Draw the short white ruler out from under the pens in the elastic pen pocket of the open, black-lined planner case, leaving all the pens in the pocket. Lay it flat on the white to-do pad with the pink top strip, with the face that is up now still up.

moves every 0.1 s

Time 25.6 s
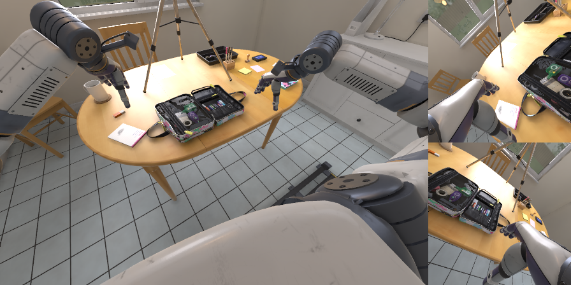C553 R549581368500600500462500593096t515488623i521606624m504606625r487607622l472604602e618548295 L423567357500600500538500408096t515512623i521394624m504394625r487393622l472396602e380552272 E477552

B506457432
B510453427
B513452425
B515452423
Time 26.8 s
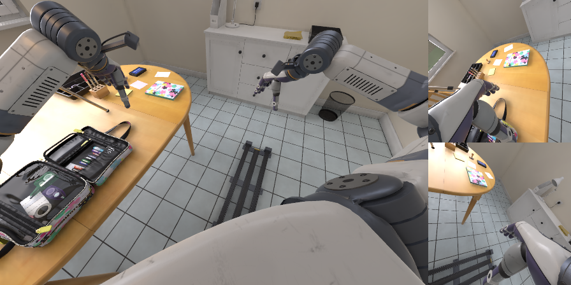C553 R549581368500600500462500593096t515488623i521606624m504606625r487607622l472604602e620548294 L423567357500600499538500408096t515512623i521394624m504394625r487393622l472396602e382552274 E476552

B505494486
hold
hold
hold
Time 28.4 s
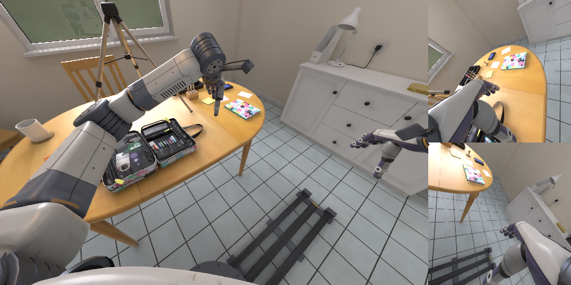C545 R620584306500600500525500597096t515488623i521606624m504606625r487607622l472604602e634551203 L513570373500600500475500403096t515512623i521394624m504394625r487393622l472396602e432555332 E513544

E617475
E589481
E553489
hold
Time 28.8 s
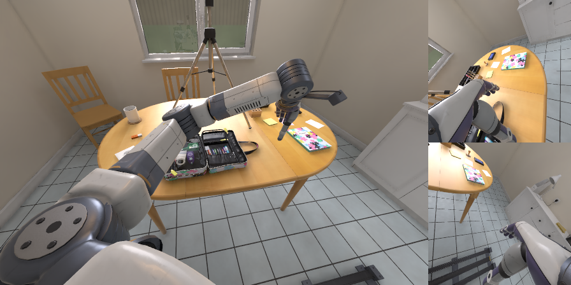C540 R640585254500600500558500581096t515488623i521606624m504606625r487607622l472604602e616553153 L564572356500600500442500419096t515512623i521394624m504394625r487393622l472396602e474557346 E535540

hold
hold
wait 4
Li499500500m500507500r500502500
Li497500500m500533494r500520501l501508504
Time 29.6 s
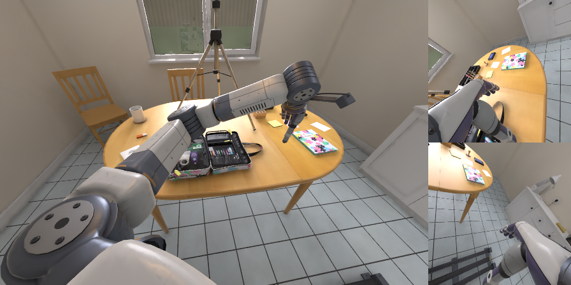C540 R641585252500600500560500580096t515488623i521606624m504606625r487607622l472604602e615553151 L566572354500600500440500420096t515512623i521394624m504395625r487394622l472396602e476557347 E536539

Li495500500m501556473r501552487l503537506
Li495500500m502551457r502563457l507561486
Lm502528460r502543447l506555457
Lr502515460l504527453
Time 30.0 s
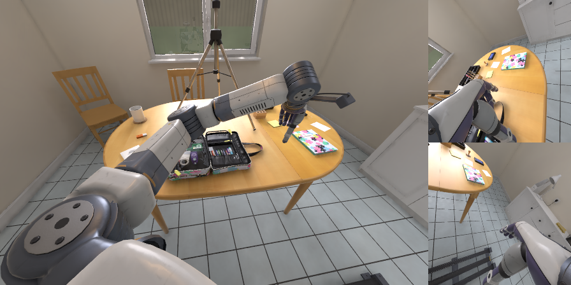C540 R641585252500600500560500580096t515488623i521606624m504606625r487607622l472604602e615553151 L566572354500600500440500420072t515512623i515395624m506455585r489459584l478457590e476557347 E536539

Lm501503491r501501486l501504471
Lm500501495r500500498l500499493
Lr500499497l501499497
Ll500500498
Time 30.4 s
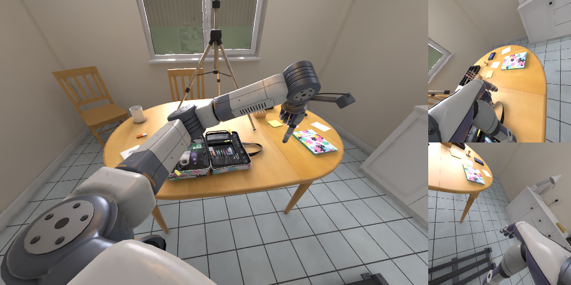C540 R641585252500600500560500580096t515488623i521606624m504606625r487607622l472604602e615553151 L566572354500600500440500420072t515512623i515395624m506457575r490460569l479461561e476557347 E536539

Li505503501m500500499r500500498
Li506506502r500501500
Li506515504
Li505515503
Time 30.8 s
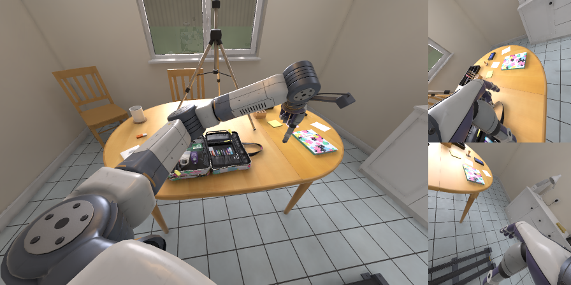C540 R641585252500600500560500580096t515488623i521606624m504606625r487607622l472604602e615553151 L566572354500600500440500420068t515512623i521401626m506457574r490460567l479461560e476557347 E536539

Li504515502
Li502515501
Li500515500
Li499515499
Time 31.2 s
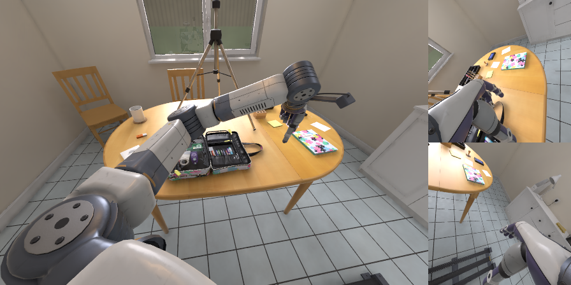C540 R641585252500600500560500580096t515488623i521606624m504606625r487607622l472604602e615553151 L566572354500600500440500420058t515512623i524422628m506457574r490461567l479461559e476557347 E536539

Li498515498
Li498515497
Li498514496
Li499514495
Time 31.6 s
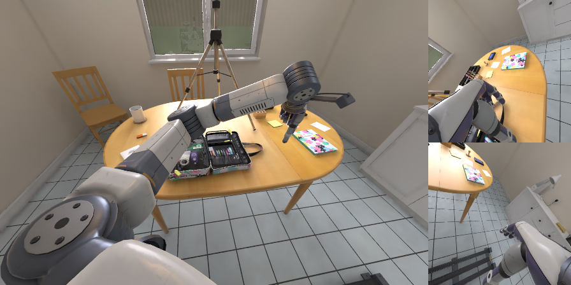C540 R641585252500600500560500580096t515488623i521606624m504606625r487607622l472604602e615553151 L566572354500600500440500420049t515512623i522441625m506457574r490461567l479461559e476557347 E536539

Li499514495
Li499513494
L496502503500502500500i499510494
L487508509500505500500
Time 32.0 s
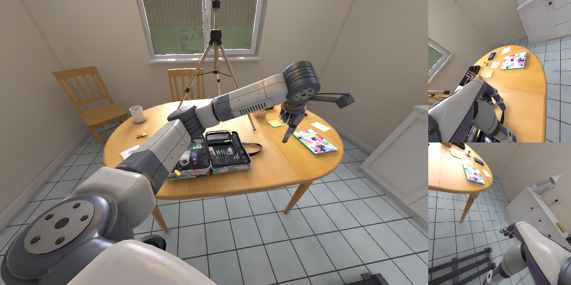C540 R641586252500600500560500580096t515488623i521606624m504606625r487607622l472604602e614553151 L566572355500600500440500420040t515512623i521457618m506457574r490461567l479461559e475557347 E536539

L476515517501510500500i499504496
L466520524501514500500i499503496
L459523528501517501500i500503496
L457525530501518501500i500503496
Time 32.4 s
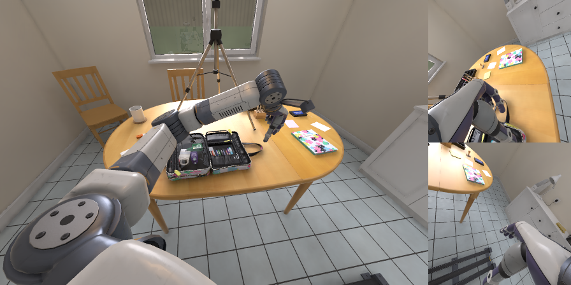C540 R641585252500600500560500580096t515488623i521606624m504606625r487607622l472604602e615553151 L554580364499600501426500432038t515512623i520462612m506457574r490461567l479461559e459563349 E536539

L457526530502518501500i500503496
L458526529502517501500i500503496e450510494
L458525530501518501500i500502496e453507492
L457526530501518501500i500502496
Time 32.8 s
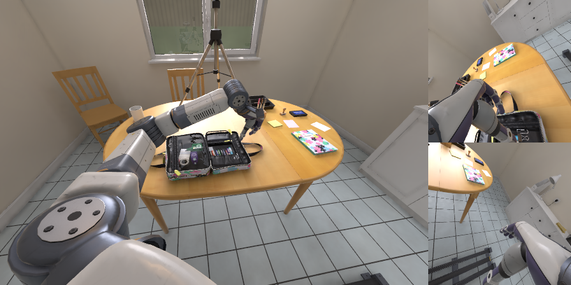C540 R641585252500600500560500580096t515488623i521606624m504606625r487607622l472604602e615553151 L536590376498600504412500453036t515512623i520465607m506457574r490461567l479461559e439568347 E536539

L458526530501517500500i500501496
L460528529501516500500i500501496
L461530528502514501500i500501496
L462532527502513501500i499501496
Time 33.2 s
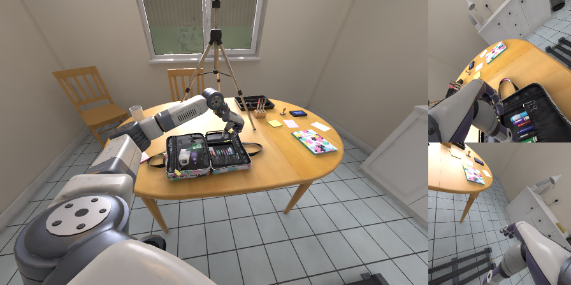C540 R641585252500600500560500580096t515488623i521606624m504606625r487607622l472604602e615553151 L520602388499600506403500474036t515512623i520467602m506457574r490461567l479461559e427571344 E536539

L465530524501511501500i499501496
L472525519501508500500i500501496
L482517513501506500500i500501496
L491509507
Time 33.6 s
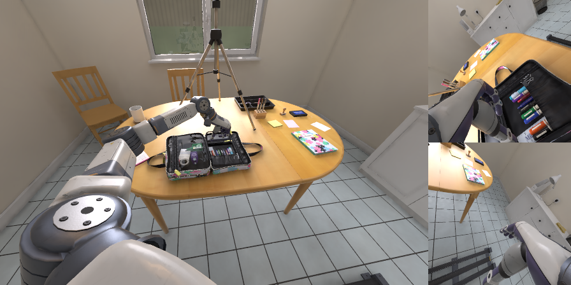C540 R641585252500600500560500580096t515488623i521606624m504606625r487607622l472604602e615553151 L508612397500600507401501486035t515512623i519468597m506457574r490461567l479461559e422574341 E536539

hold
hold
L500508498
L500516496
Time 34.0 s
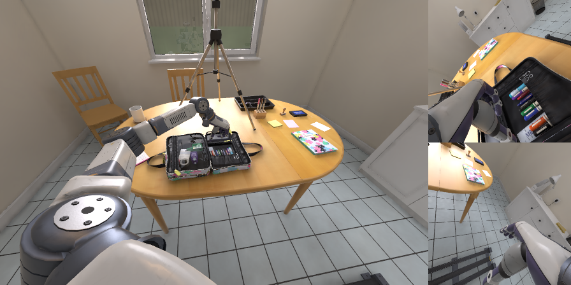C540 R641585252500600500560500580096t515488623i521606624m504606625r487607622l472604602e615553151 L508613397499600507401500487035t515512623i519469596m506457574r490461567l479461559e422574341 E536539

L500521497499501501500
L500518499
L500514499500500500500
L500508499
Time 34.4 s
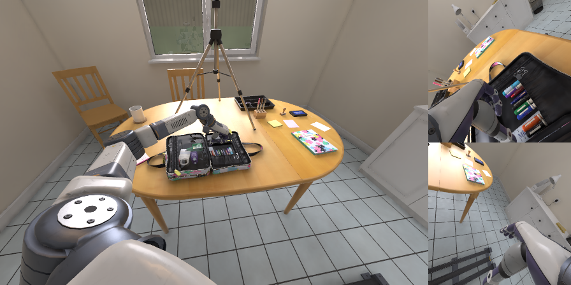C540 R641585252500600500560500580096t515488623i521606624m504606625r487607622l472604602e615553151 L508621396499600506401500488035t515512623i519469596m506457574r490461567l479461559e422577340 E536539

L500503500
hold
hold
hold
L500502500
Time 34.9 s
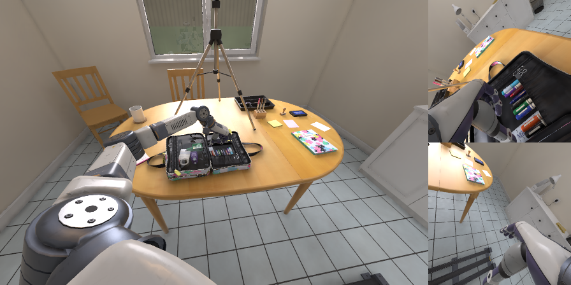C540 R641585252500600500560500580096t515488623i521606624m504606625r487607622l472604602e615553151 L508622396499600507401500488035t515512623i519469596m506457574r490461567l479461559e422577340 E536539

L500503500e500497501
L500504500
L500503500
L500504500
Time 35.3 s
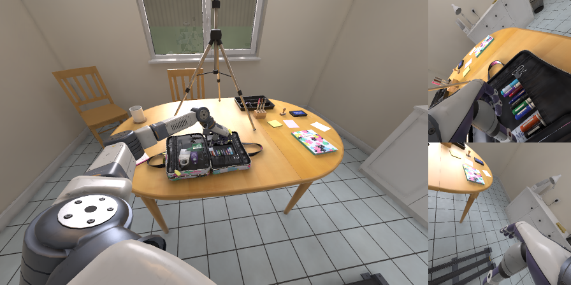C540 R641586252500600500560500580096t515488623i521606624m504606625r487607622l472604602e615553151 L508623396499600507401500488035t515512623i519469596m506457574r490461567l479461559e422577340 E536539

L500504500
L500504500
L500504500
L500504500
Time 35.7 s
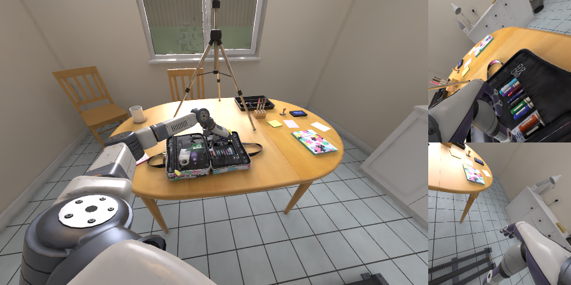C540 R641586252500600500560500580096t515488623i521606624m504606625r487607622l472604602e615553151 L508625396499600507401500488035t515512623i519469596m506457574r490461567l479461559e422577340 E536539

L500503500
L500503500
L500504500
L500504500
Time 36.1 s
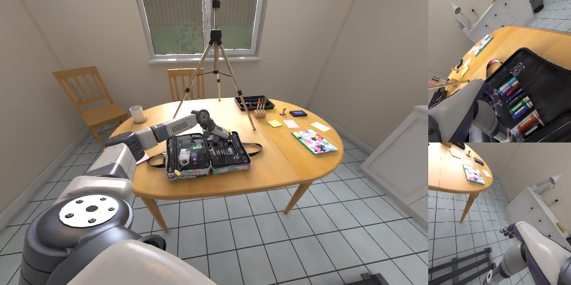C540 R641586252500600500560500580096t515488623i521606624m504606625r487607622l472604602e615553151 L508626396499600507401500488035t515512623i519469596m506457574r490461567l479461559e422578340 E536539

L500503500
L500503500
L500504500
L500500500
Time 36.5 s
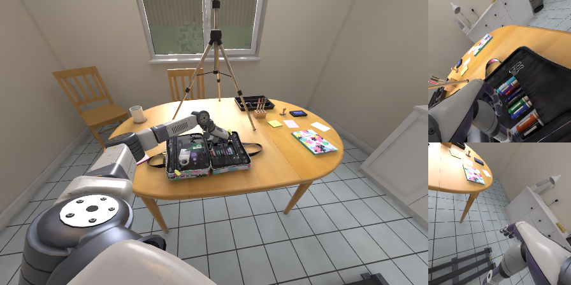C540 R641586252500600500560500580096t515488623i521606624m504606625r487607622l472604602e615553151 L508627396499600507401500488035t515513623i519469596m506457574r490461567l479461559e422578340 E536539

hold
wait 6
L500501500
L500502500
hold
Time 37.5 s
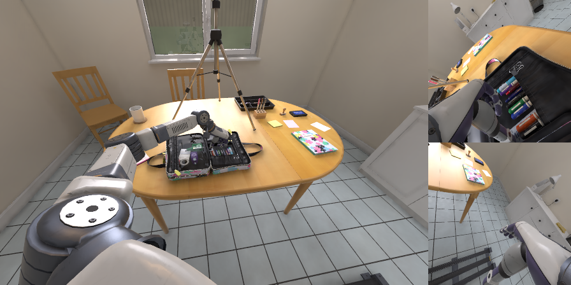C540 R641586252500600500560500580096t515488623i521606624m504606625r487607622l472604602e615553151 L508627396499600507401500488035t515513623i519469596m506457574r490461567l479461559e422578340 E536539

L501501500
L503502500
L506502501
L508501501
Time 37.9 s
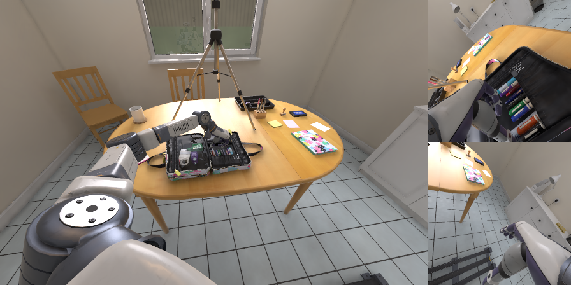C540 R641586252500600500560500580096t515488623i521606624m504606625r487607622l472604602e615553151 L509628396499600507401499488037t514515622i519469596m506457574r490461567l479461559e423578340 E536539

L510501501
L511502501
L512502502
L512501502
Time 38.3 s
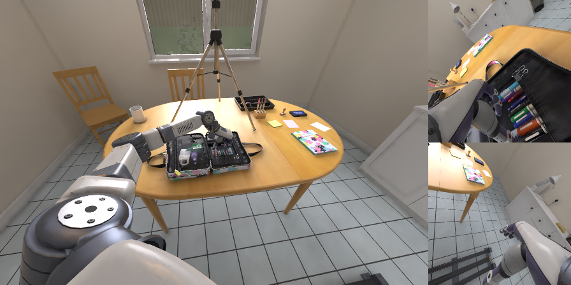C540 R641586252500600500560500580096t515488623i521606624m504606625r487607622l472604602e615553151 L514628397498600507401499488038t514515622i519469596m506457574r490461567l479461559e427579341 E536539

L512502501
L512502501
L512502501
L511502501
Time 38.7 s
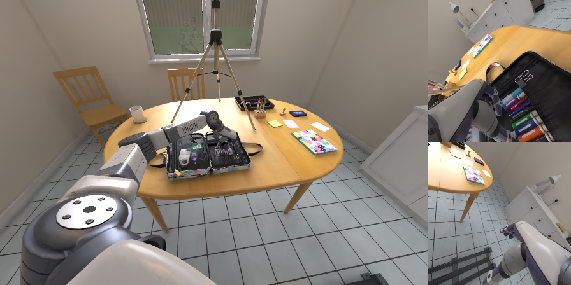C540 R641586252500600500560500580096t515488623i521606624m504606625r487607622l472604602e615553151 L518628397498600507401499488038t514516622i519469596m506457574r490461567l479461559e431580343 E536539

L508502501
L507501501
L505497501
L502493501
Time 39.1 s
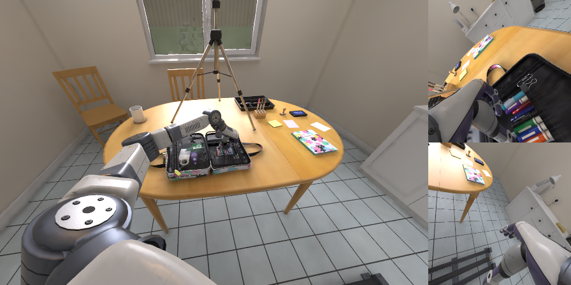C540 R641586252500600500560500580096t515488623i521606624m504606625r487607622l472604602e615553151 L521627397498600507401499488036t515514622i519469596m506457574r490461567l479461559e434580343 E536539

L500492501
L499492500
L500495500
hold
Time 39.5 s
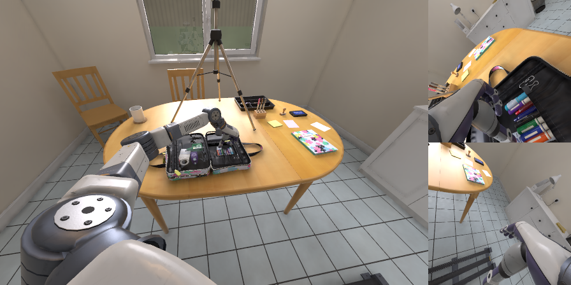C540 R641586252500600500560500580096t515488623i521606624m504606625r487607622l472604602e615553151 L521624397499600507401500488035t515513623i519469596m506457574r490461567l479461559e433579343 E536539

L500500500
hold
hold
L498500500t500486501i501481509r500499499
L495500500499501500500t500484501i497459512
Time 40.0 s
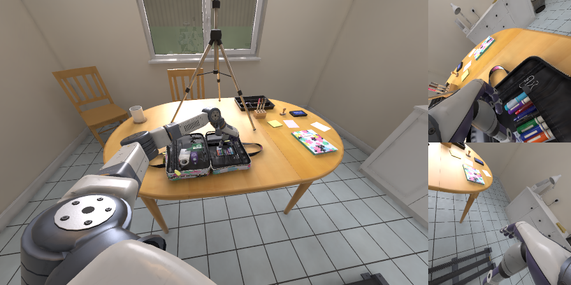C540 R641586252500600500560500580096t515488623i521606624m504606625r487607622l472604602e615553151 L520624397499600507401500488033t515506624i521459601m506457574r490460566l479461559e433579343 E536539

L492500500t500485499
L489501500499502500500t500490493
L486502500498502500500t501488485
L484503501498503500500t501487484
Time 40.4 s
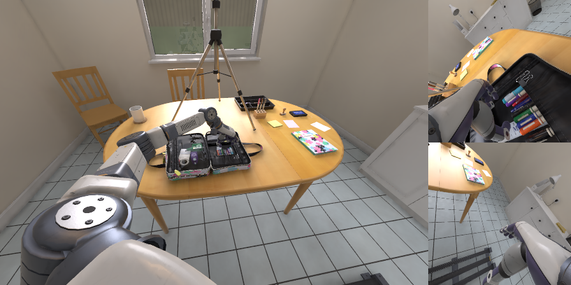C540 R641586252500600500560500580096t515488623i521606624m504606625r487607622l472604602e615553151 L515625397499600505400500490031t516488614i517428608m506457574r490460566l479461559e431579343 E536539

L483505501498503500500t501489489
L483506500498503500500t499501502i500502499
L484506500498502499500t499495500i501508497m500500497r500500498l500499498
L485506500498502499500t500499498i500501500m500499500r499500500l500499500
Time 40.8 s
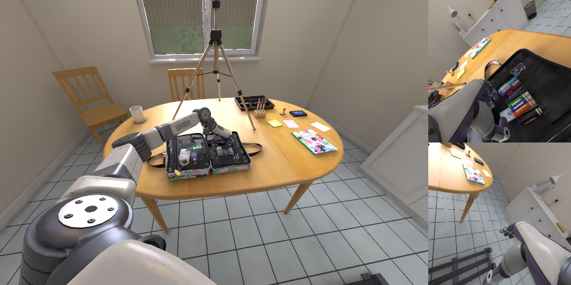C540 R641586252500600500560500580096t515488623i521606624m504606625r487607622l472604602e615553151 L509627398500600502400500494025t516483611i517430607m506457574r490460566l479461559e427579341 E536539

L487507500498502500500t501491494i501505499m500500499r500500499l500500499
L491506500t501487494i501507497m500500497r500500497l501500498
L494504500499501500500t501500500i499496501m500500501r500500501l501500501
L497503500
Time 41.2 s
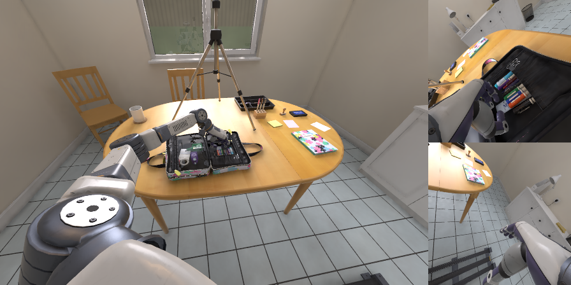C540 R641586252500600500560500580096t515488623i521606624m504606625r487607622l472604602e615553151 L505629397500600500400500496014t517474605i517433606m506457572r490460565l479461558e425580340 E536539

L498502500t500507502m500500502r500500502l500500502
Lm500500501r500500501
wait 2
L501501500500501500500
L502502500500503501500
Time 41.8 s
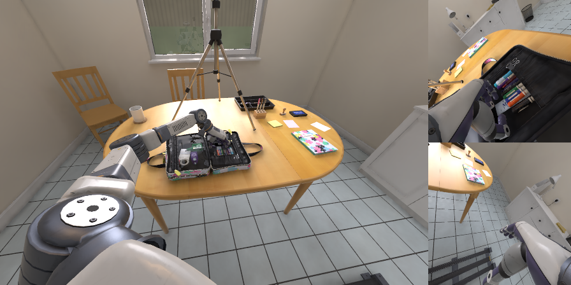C540 R641586252500600500560500580096t515488623i521606624m504606625r487607622l472604602e615553151 L505630398500600500400500497021t517478606i517428608m506456574r490460566l479461559e425580340 E536539

L502503500500503501500
L502504500
L501504500
L500504500
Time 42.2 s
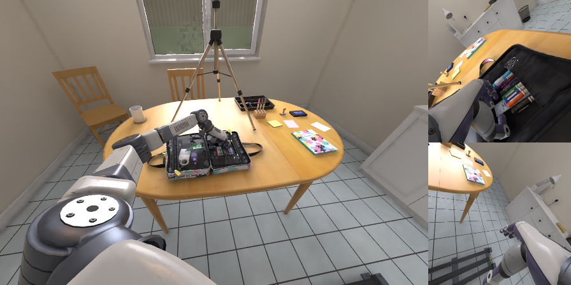C540 R641586252500600500560500580096t515488623i521606624m504606625r487607622l472604602e615553151 L505631398499600500400499499021t517478606i517428607m506456574r490460566l479461559e427581341 E536539

hold
hold
Lt501495500i501504501
hold
Li500504501
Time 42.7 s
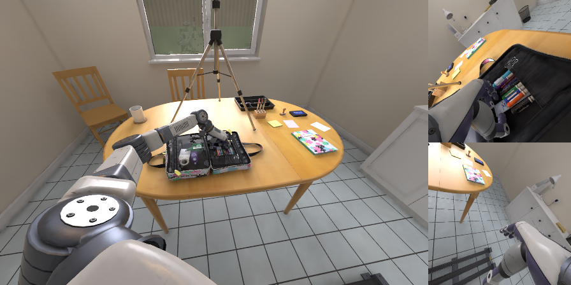C540 R641586252500600500560500580096t515488623i521606624m504606625r487607622l472604602e615553151 L506631398500600500400500499017t517475606i517430607m506456574r490460566l479461559e427581341 E536539

Lt500498500i500505500
Li500505500
L499502500t500498500
Lt500497500i500504501
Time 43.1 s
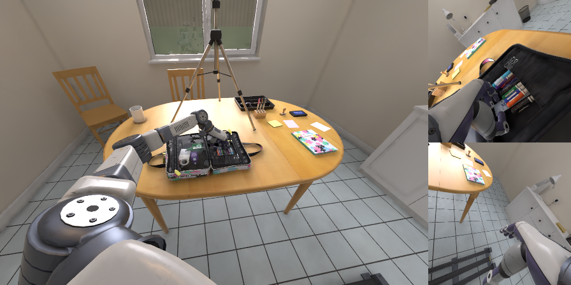C540 R641586252500600500560500580096t515488623i521606624m504606625r487607622l472604602e615553151 L506631398499600500400499499012t517473606i518435607m506456574r490460566l479461559e427581341 E536539

Lt500497500i500504501
Lt500500499i500501500
Lt500497498i501503498m500500497r500500497l500500498
hold
